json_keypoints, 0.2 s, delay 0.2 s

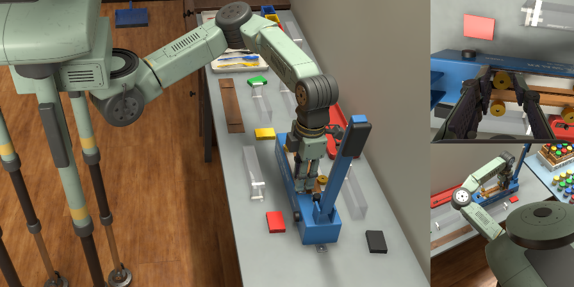R 657 -225 102, 0 0 -100, -11 99 0, 32. Base. Camera 354 -1019 921, 9 75 -66, 99 -11 1
{"arm": {"points": [657.6, -225.1, 221.6, 660.3, -250.9, 101.6, 654.3, -199.3, 101.6]}, "base": [0.0, 0.0, 0.000]}

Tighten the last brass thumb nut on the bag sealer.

{"arm": {"points": [657.1, -224.7, 222.1, 667.3, -238.4, 102.2, 647.0, -211.2, 102.1]}, "base": [0.1, 0.1, 0.000]}
